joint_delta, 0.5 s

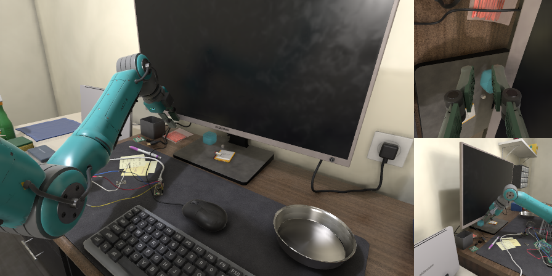R joints -28 31 87 -17 -83 -77, 1001 303 113, 62 1 -78, 76 21 61, 19. Camera 437 -256 387, 74 54 -39, 60 -80 3

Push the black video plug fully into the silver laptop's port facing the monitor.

R457517460472450323509
